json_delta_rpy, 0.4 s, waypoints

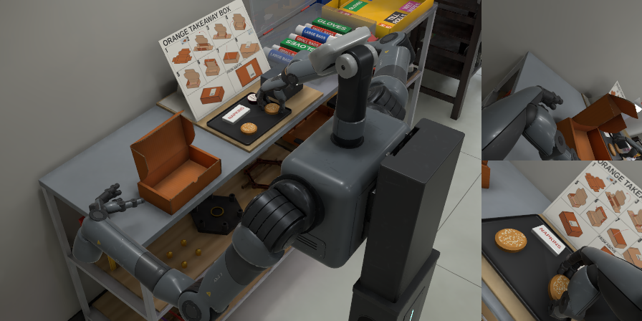R 595 -486 834, -1 -1 -100, 98 19 -1, 51, tips 17 12 123, 26 76 125, 6 83 124, -15 73 121. L 624 157 882, -11 -99 -11, -96 8 26, 96, tips 17 12 122, 29 -105 124, 6 -106 125, -18 -106 121. Base. Camera -379 865 2002, 49 -59 -65, -78 -62 -2

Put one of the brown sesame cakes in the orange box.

{"right": {"position": {"x": 0.4, "y": 0.0, "z": 38.6}, "grip": 0.34, "thumb": {"thumb_x": 0.0, "thumb_y": 8.1, "thumb_z": 0.0}, "index": {"index_x": 0.0, "index_y": -5.5, "index_z": -0.9}, "middle": {"middle_x": 0.0, "middle_y": -3.6, "middle_z": 0.0}, "ring": {"ring_x": 0.0, "ring_y": -0.8, "ring_z": 0.0}}, "left": {"rotation": {"roll": 0.0, "pitch": -0.1, "yaw": 0.0}, "thumb": {"thumb_x": 0.1, "thumb_y": 0.1, "thumb_z": 0.0}, "index": {"index_x": -0.4, "index_y": -0.1, "index_z": 0.0}, "middle": {"middle_x": 0.0, "middle_y": -0.2, "middle_z": 0.0}, "ring": {"ring_x": -0.2, "ring_y": 0.1, "ring_z": 0.0}}}
